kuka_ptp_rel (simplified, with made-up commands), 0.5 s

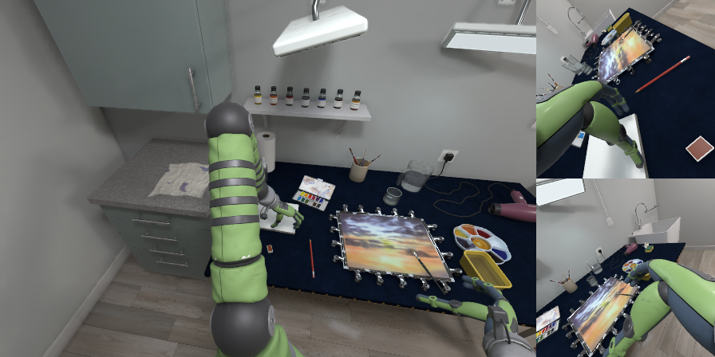R joints -54 24 -27 141 7 -34 51, 510 58 297, 24 73 -64, 96 -29 3, 118, tips 15 -28 141, 23 110 144, 6 110 144. L joints 52 26 -6 118 69 31 -157, 409 575 59, 6 11 -99, -85 53 1, 81, tips 15 7 145, 23 -89 144, 6 -89 144. Torso joints 508. Camera 17 74 852, 41 65 -64, 85 -53 0

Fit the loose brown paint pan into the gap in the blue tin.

R: PTP_REL {A1 0.04, A2 0.05, A3 0.02, A4 -0.06, A5 -0.03, A6 0.03, A7 0.03}
L: PTP_REL {A1 4.15, A2 -3.57, A3 -0.85, A4 9.43, A5 8.72, A6 -3.69, A7 -2.88}
L: GRIP(85.5)
L: SET_thumb({thumb_x -0.2, thumb_y 4.8, thumb_z -3.2})
L: SET_index({index_x 0.6, index_y -5.4, index_z 0.0})
L: SET_middle({middle_x 0.0, middle_y -3.4, middle_z 0.0})
